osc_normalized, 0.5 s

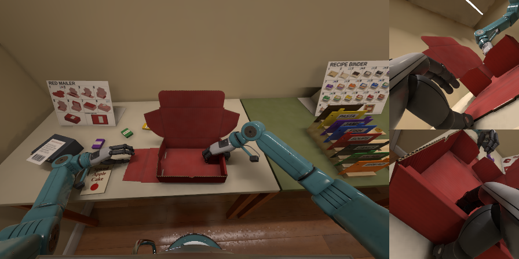R 446 -96 16, 0 3 -100, 5 100 3, 58, tips 15 11 124, 21 87 125, 4 83 125. L 451 289 39, 28 -75 -60, -20 57 -80, 48, tips 14 -14 125, 21 -76 125, 4 -77 125. Base. Head 0 48. Camera 138 0 565, 67 0 -74, 0 -100 0

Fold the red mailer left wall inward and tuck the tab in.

[0.000, 0.000, 0.000, 0.000, 0.000, 0.000, -0.18, 0.006, -0.007, 0.000, 0.000, 0.010, -0.002, 0.000, 0.000, 0.000, -0.008, 0.008, 0.203, -0.259, -0.095, 0.002, 0.01, 0.010, -0.022, -0.008, 0.000, 0.000, 0.000, 0.000, 0.000, 0.000, 0.000, 0.000, 0.000, 0.000, 0.000]
